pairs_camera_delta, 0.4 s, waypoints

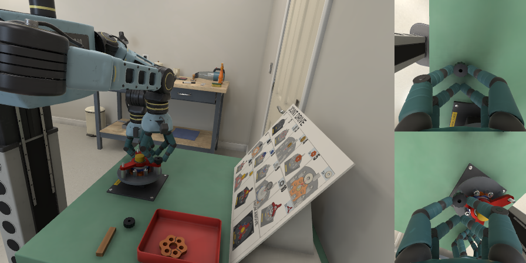R -121 70 671, -8 93 35, -92 6 -38, 21, tips 19 -19 130, 19 17 130, -19 7 127, -19 -7 127. L -214 89 831, -9 94 34, 100 9 1, 20, tips 19 19 131, 19 -18 131, -19 -6 128, -19 7 128. Base. Camera 403, 9 -94 -34

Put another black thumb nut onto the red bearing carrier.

R: position x=+6 y=+0 z=+1 rotation rx=-1.5 ry=+16.8 rz=+6.2 grip=-15 thumb thumb_x=+0 thumb_y=+4 thumb_z=-1 index index_x=+0 index_y=-6 index_z=-2 middle middle_x=+0 middle_y=+4 middle_z=+2 ring ring_x=+0 ring_y=-4 ring_z=+2 | L: position x=+0 y=+0 z=+0 grip=-15 thumb thumb_x=+0 thumb_y=-9 thumb_z=-3 index index_x=+0 index_y=+16 index_z=-6 middle middle_x=+0 middle_y=+3 middle_z=-2 ring ring_x=+0 ring_y=-4 ring_z=-2
